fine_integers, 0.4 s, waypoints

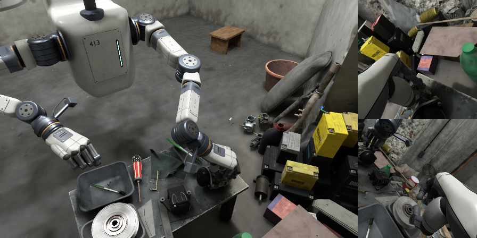R 421 -193 400, 38 18 -91, 82 38 42, 4, tips 17 33 106, 18 60 108, 7 43 74, -9 40 66, -22 39 59. L 609 140 297, 5 11 -99, -64 -76 -11, 4, tips 12 -34 123, 21 -42 123, 6 -65 128, -14 -56 123, -27 -48 108. Camera 901 -217 916, -64 42 -64, 56 83 -2
42067,-19328,40015,15408,24096,5365,364,1732,3318,10620,1800,6034,10805,665,4330,7380,-946,4017,6587,-2169,3923,5933,60876,13977,29663,-28404,10388,-100,438,1170,-3414,12335,2135,-4195,12258,570,-6509,12816,-1375,-5575,12340,-2700,-4808,10841

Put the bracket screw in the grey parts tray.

42078,-19344,40014,15399,24096,5348,366,1735,3309,10620,1859,6037,10798,662,4336,7397,-946,4009,6546,-2156,3916,5931,60834,13026,29362,-26481,9977,305,0,2781,-6103,11237,1867,-3311,11805,512,-4221,11704,-1390,-5347,12251,-2680,-4798,10835
